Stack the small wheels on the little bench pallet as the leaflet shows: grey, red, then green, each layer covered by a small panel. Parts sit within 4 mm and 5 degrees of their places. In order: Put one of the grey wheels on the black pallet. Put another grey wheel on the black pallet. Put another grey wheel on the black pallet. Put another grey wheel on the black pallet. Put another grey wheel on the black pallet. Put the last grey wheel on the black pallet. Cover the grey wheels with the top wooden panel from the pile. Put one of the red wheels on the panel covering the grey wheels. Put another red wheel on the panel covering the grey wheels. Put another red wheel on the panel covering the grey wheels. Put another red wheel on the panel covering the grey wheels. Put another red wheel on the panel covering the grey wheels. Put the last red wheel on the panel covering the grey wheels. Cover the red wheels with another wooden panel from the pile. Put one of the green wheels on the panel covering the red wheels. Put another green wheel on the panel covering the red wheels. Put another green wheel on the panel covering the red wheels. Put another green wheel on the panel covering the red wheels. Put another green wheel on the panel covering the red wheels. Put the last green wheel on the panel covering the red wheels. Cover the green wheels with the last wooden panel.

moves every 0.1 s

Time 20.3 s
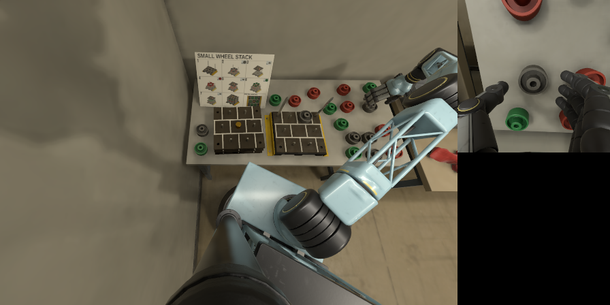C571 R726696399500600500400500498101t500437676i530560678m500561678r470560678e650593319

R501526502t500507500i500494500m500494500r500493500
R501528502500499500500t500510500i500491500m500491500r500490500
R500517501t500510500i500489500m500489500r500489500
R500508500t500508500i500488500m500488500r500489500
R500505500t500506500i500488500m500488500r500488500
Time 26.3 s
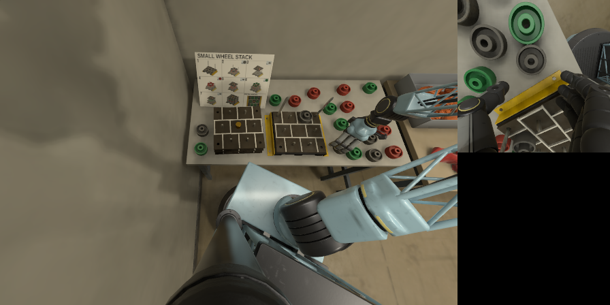C571 R655693334500600500442499419099t500438676i530560678m500560678r470560678e632527276

R522509486501484500500e528514474
R520507487500486499500e526514474
R515505490500489499500e521512477
R508503495500493500500
R503501498
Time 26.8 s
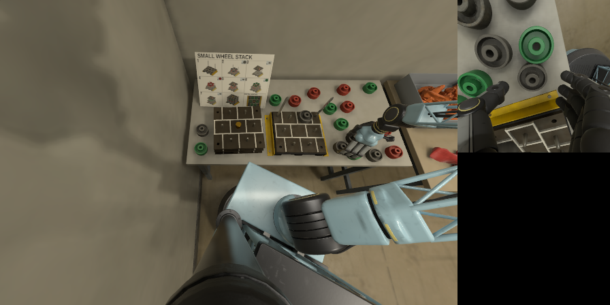C571 R663696329500600500460499408099t500438676i530560678m500560678r470560678e644534264

hold
hold
R503510501t500505500i500496500m500497500r500497500e508508500
R505520501501501500500t500509500i500493500m500493500r500493500e517517500
R504525501t500512500i500490500m500490500r500490500e516519505
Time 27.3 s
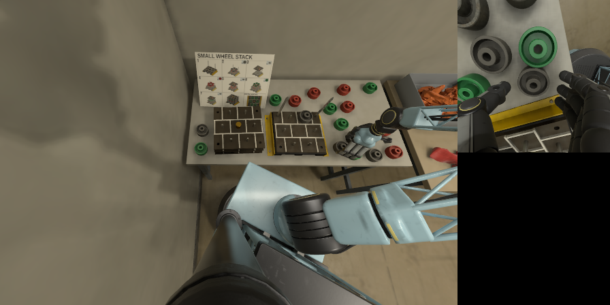C571 R664702329500600500459500409090t500443676i530556678m500556678r470556678e648538264

R501523500i500489500m500489500r500489500e511515510
R498517500i500488500m500488500r500489500e506510510
R499510500t500505500i500488500m500488500r500489500e502505506
Rt500507500i500488500m500488500r500488500e500502503
Rt500510500i500488500m500501500r500488500
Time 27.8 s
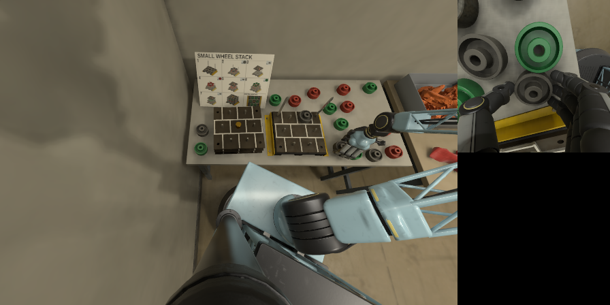C571 R664708329500600500459500409071t500451676i530539678m500545679r470539678e652543268

Rt500501500i500501500m500499500r500500499
Rt500508498i500500499m500494499r500500499
Rt500516496i500496498m500487498r500495498
Rt500523495i500491498m500484498r500491498
hold
R500498499t500523495i500491498m500481497r500489498
